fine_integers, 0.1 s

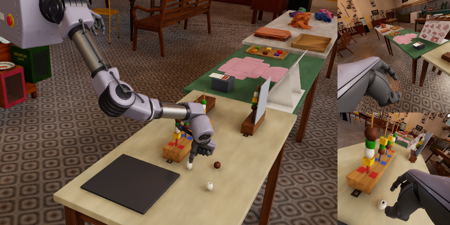R 394 -520 59, -9 22 -97, 96 28 -2, 25, tips 15 19 124, 23 74 126, 5 43 74, -11 40 66, -27 37 60. L 549 399 333, 4 -37 -93, -97 -23 6, 18, tips 15 -24 124, 22 -69 126, 5 -44 74, -11 -40 66, -27 -38 59. Base. Camera -579 -1373 857, 62 65 -43, 74 -67 6
39401,-51984,5901,-17565,-23426,-1871,2484,1468,1880,12430,2288,7381,12590,500,4346,7374,-1130,4003,6599,-2701,3750,5969,54929,39950,33307,22366,-17450,3804,1771,1456,-2364,12418,2243,-6894,12579,500,-4377,7384,-1130,-3995,6575,-2710,-3787,5932,0,0,0

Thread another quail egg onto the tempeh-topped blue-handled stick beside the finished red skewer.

38892,-52323,5667,-17561,-23413,-1854,2470,1476,1920,12431,2228,7339,12586,500,4347,7384,-1134,4002,6609,-2705,3748,5978,54936,39970,33320,22374,-17455,3798,1780,1462,-2350,12418,2218,-6887,12578,500,-4378,7394,-1136,-3994,6585,-2724,-3756,5882,-12,-4,-1
